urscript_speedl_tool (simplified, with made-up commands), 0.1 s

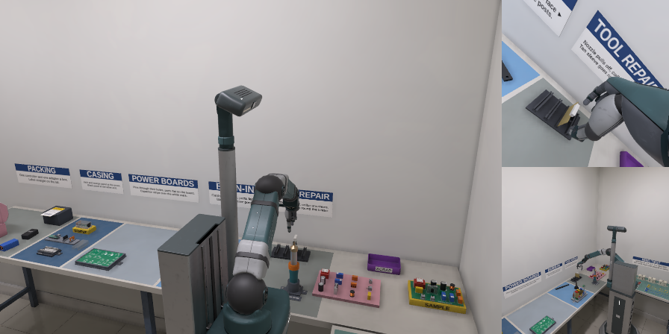R 166 787 1612, 0 100 0, 29 0 96, 34, tips 16 13 124, 16 80 125, 7 43 74. Base. Camera 969, -1 29 96, 100 3 0

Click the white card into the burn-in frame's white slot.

speedl(in_tool([0.000, 0.000, 0.000, 0.00, 0.00, 0.00]), a=5)
rq_move(164)
set_thumb([0.000, 0.000, 0.000])
set_index([0.000, 0.000, 0.000])
set_middle([0.000, 0.000, 0.000])
set_base([0.053, 0.000, 0.00])
